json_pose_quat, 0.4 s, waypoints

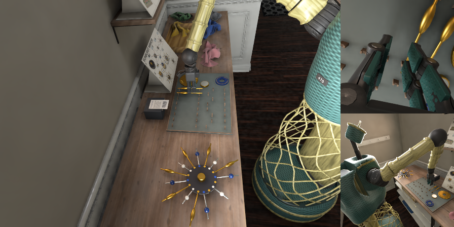R 646 -416 93, 0 1 -100, -30 -95 -1, 27. Camera 869 554 966, -4 -68 -73, -97 20 -13
{"arm": {"position": [0.646, -0.416, 0.093], "rotation": [0.004, -0.989, 0.150, 0.000], "gripper": 0.027}}

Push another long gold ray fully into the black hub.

{"arm": {"position": [0.639, -0.449, 0.068], "rotation": [0.000, -0.984, 0.180, 0.001]}}
